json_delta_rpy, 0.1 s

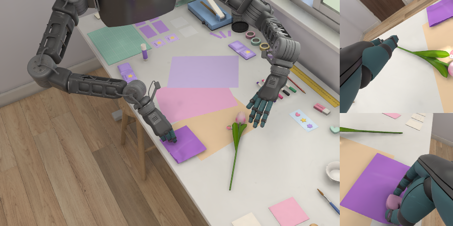R 582 -52 759, -3 27 -96, 98 19 3, 16, tips 15 25 124, 15 68 125, 7 45 63, -10 43 55. L 675 285 844, 13 2 -99, -56 82 -6, 30, tips 55 -104 74, 27 -143 97, 4 -153 102, -18 -145 98. Base. Camera 1622 -254 1953, -69 14 -71, 30 95 -11

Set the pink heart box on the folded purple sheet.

{"right": {"grip": 0.28, "thumb": {"thumb_x": 0.0, "thumb_y": -4.8, "thumb_z": 0.1}, "index": {"index_x": 0.0, "index_y": 6.0, "index_z": 0.1}, "middle": {"middle_x": 0.0, "middle_y": -1.0, "middle_z": 5.0}, "ring": {"ring_x": 0.0, "ring_y": -2.0, "ring_z": 4.1}}, "left": {"grip": 0.30}}
